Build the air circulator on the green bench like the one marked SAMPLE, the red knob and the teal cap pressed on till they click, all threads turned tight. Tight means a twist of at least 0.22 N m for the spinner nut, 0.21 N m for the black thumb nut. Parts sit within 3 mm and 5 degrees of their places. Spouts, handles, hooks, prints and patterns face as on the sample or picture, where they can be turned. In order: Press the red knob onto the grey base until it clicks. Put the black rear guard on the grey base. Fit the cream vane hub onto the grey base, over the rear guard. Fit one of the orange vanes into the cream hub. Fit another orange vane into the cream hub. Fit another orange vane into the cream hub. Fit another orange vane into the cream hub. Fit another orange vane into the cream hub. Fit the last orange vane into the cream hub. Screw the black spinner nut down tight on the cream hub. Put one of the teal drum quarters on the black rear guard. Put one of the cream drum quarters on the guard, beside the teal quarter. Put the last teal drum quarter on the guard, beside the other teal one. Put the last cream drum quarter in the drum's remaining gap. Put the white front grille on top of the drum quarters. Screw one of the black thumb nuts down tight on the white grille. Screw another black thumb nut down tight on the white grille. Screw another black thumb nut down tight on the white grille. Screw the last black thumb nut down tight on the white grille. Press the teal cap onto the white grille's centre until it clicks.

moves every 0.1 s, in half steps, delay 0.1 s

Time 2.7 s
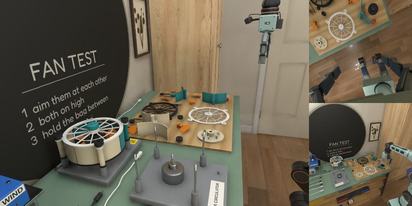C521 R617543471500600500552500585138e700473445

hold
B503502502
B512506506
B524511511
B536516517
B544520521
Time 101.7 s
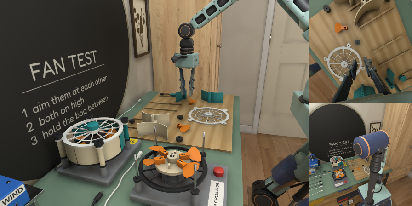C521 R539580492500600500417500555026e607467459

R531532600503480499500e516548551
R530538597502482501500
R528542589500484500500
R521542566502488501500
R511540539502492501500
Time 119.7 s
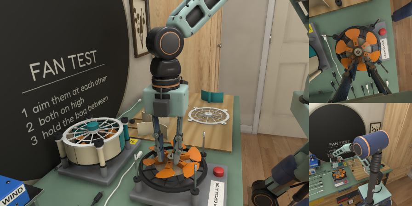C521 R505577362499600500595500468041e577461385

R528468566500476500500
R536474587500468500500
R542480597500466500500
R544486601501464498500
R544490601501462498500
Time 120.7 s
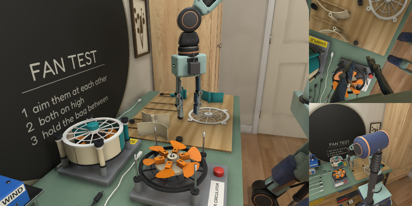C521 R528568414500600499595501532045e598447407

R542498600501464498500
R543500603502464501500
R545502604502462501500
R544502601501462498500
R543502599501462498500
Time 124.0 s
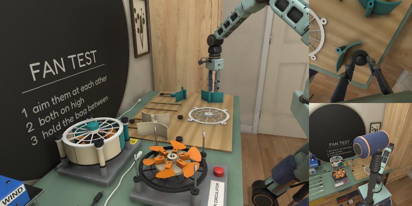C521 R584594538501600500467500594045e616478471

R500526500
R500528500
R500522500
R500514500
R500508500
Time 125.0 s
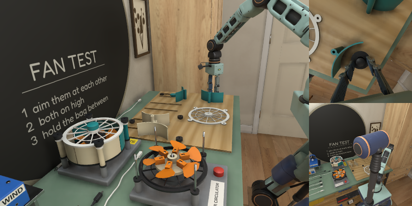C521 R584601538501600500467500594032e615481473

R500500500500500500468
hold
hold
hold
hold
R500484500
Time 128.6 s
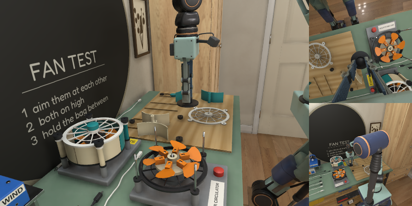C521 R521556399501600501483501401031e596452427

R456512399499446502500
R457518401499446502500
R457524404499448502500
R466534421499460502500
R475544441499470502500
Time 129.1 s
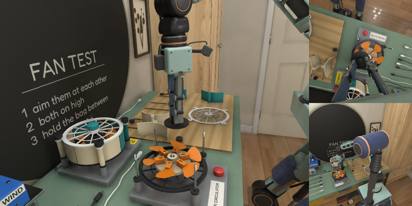C521 R510562373500600501531501405031e576464421

R485550470499482502500
R497550493
R502540501
R502526501
R500514500
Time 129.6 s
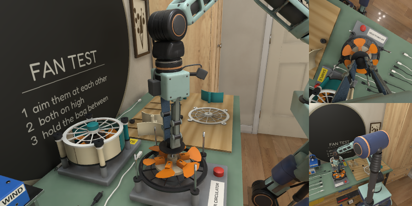C521 R508574369500600501538501408031e570469420

R500508500
hold
hold
hold
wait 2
R502506501499500502500
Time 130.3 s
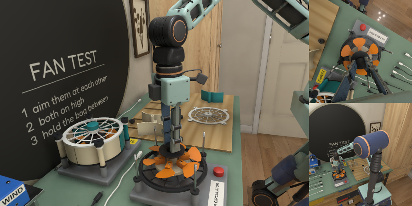C521 R508575369500600501538501407031e569470420

R502512501
R500514500
R500512500
R500510500
R500508500
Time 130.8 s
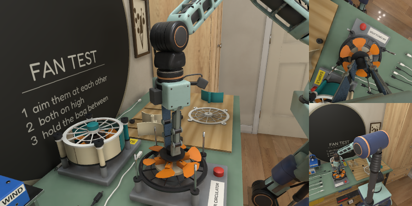C521 R508578370499600500538501408031e569470420

hold
hold
R500502500500520500500
R500502500500544500500
R500502500500574500500
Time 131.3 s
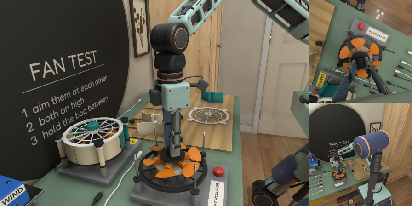C521 R508578370499600500516501401031e569470419

R500502500500600500500
R500502500500612500500
R500502500500616500500
R500502500500614500500
R500502500500616500500
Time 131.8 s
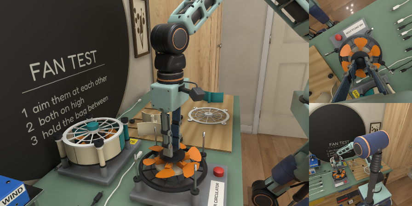C521 R508578370499600501428500431031e572464409

R500502500500614500500
R500502500500614500500
R501502498502616501500e506494471
R501502498502616501500
R500502500500616500500
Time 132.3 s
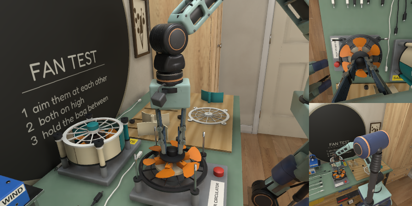C521 R508578370500600502405500533031e574462401

R500502500500614500500
R501502498500616500500
R501502498500616500500
R501502498500616500500
R501502498500614500500
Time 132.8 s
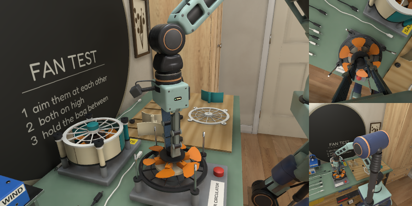C521 R508578369502600501486500599031e576460392

R501502498500614500500
R501502498500614500500
R501502498500616500500
R501502498500616500500
R501502498500612500500
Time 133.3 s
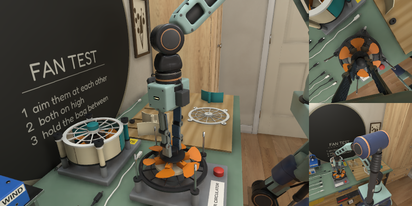C521 R508578369501600499588500548031e578460385

R500502500500614500500
R500502500500616500500
R501502498500616500500
R501502498500614500500
R501502498500614500500
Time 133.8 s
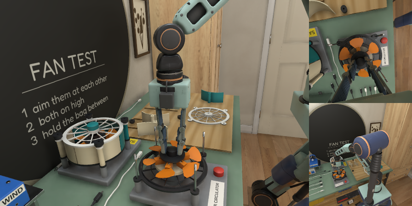C521 R508578369499600498583500444031e581460376

R500502500500614500500
R500502500500612500500
R500502500501596498500
R500502500501572498500e506512464
R501500498500540500500
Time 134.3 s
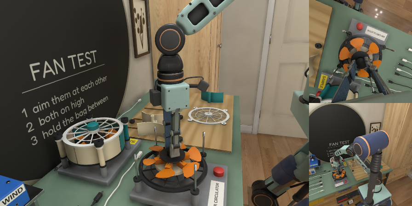C521 R508578369498600499515499401031e583462367

hold
hold
R500502500500498500513
hold
R500500500
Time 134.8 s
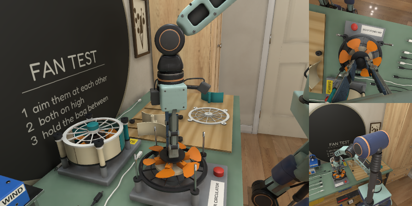C521 R508578369498600499510500400042e583462366

hold
R500500500500496500500
R500500500500480500500
R500500500500458500500
R500500500502428501500
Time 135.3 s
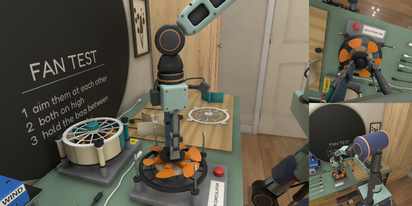C521 R508578369498600499532500405044e583462368

R499500502503402499500
R500500500501388498500
R500500500500386500500
R499498502500384500500
R500498500501384498500
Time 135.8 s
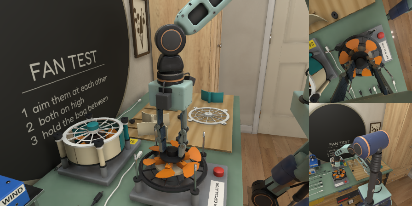C521 R508578369499600500599501483044e581460376

R498500499501384498500
R500500500500386500500
R500500500500386500500
R502500501500384500500
R500500500501386498500
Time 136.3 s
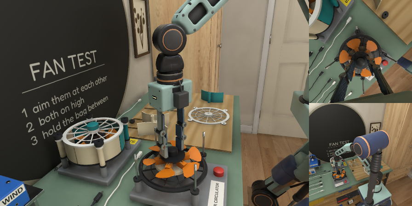C521 R508578369499600500560500580044e579459384

R500500500501386498500
R500500500498384499500
R500500500498386499500
R500500500500384500500
R500500500500386500500
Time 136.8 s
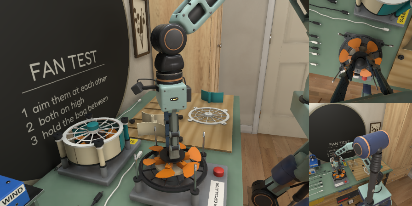C521 R508578369500600500456499590044e577460393

R502500501500386500500
R500502500500384500500
R500502500500384500500
R500500500500386500500
R500498500500386500500
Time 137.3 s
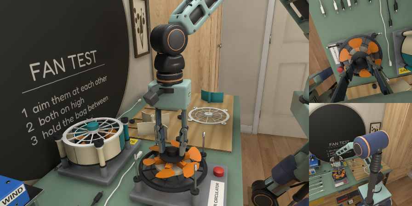C521 R508578370500600501400500502044e574462401

R500500500500386500500
R499502502500384500500
R499500502500384500500
R500500500500384500500
R500500500500384500500
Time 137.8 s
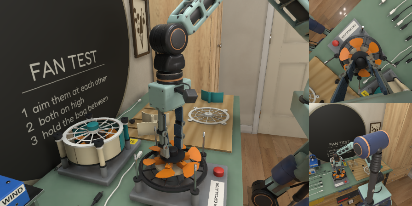C521 R508578370500600501445500417044e572465411

R500500500500386500500
R500500500500388500500
R500500500500408500500
R500500500500430500460
R500500500500462500460
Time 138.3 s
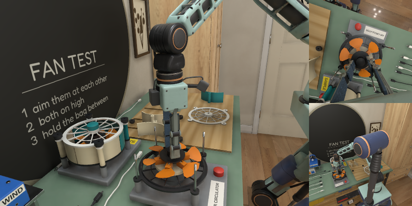C521 R508578370500600501533501406042e569470419

R500500500500488500460
R501500498500498500467
R500500500
hold
hold
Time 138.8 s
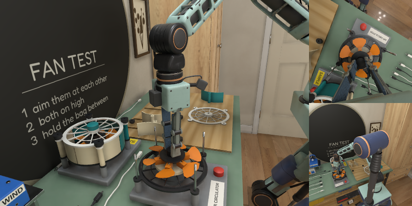C521 R508578370500600501538501408030e569470419

hold
R500500500500520500500
R500500500500546500500
R500500500500574500500
R500500500500600500500
R500502500500612500500
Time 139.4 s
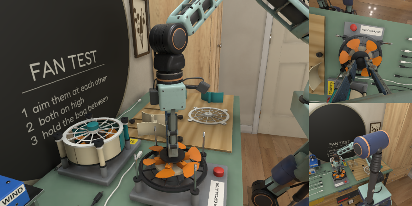C521 R508578370500600501485501401030e570467414

R500502500500614500500
R500502500500614500500
R500502500500614500500
R500502500500614500500
R501502498500616500500
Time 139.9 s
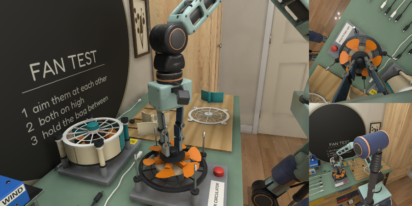C521 R508578370500600501402500478030e573463405

R501502498500616500500
R501502498500616500500
R501502498500614500500
R501502498500614500500
R501502498500616500500
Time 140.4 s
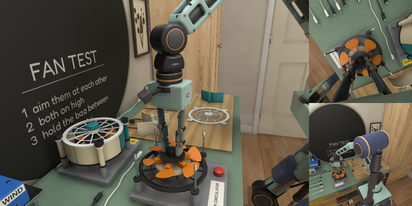C521 R508578370500600500428500570030e576460396

R501502498500616500500
R501502498500614500500
R501502498500616500500
R501502498500614500500
R500502500500614500500
